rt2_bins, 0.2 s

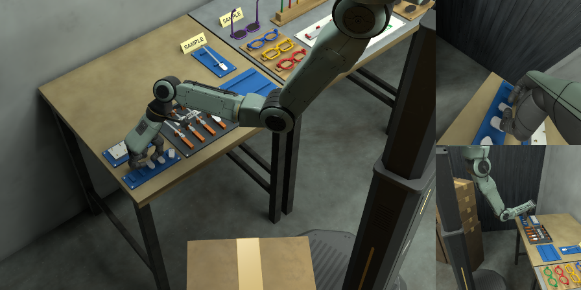R 584 255 20, -1 -3 -100, 30 95 -3, 7, tips 22 38 128, 24 75 131, 8 53 90, -13 48 80. Base. Camera -288 944 1324, 43 -50 -75, -80 -60 -5

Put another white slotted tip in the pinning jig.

0 128 128 121 128 128 130 240 128 128 128 128 128 128 128 128 128 128 128 128 128 128 128
